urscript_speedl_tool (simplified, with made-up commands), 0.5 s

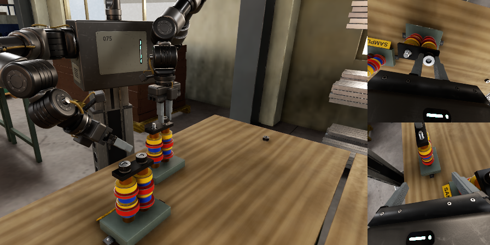R -193 331 663, 47 67 58, 78 0 -63, 110. L -59 320 830, 0 100 0, 65 0 76, 26. Base. Camera 518, 1 37 93, 100 -2 0

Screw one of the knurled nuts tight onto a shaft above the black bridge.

right: speedl(in_tool([0.000, 0.000, 0.000, 0.00, 0.00, 0.00]), a=5)
right: rq_move(0)
left: speedl(in_tool([0.000, -0.001, 0.001, 0.00, 0.01, 0.28]), a=5)
left: rq_move(171)
set_base([0.000, 0.000, 0.000])
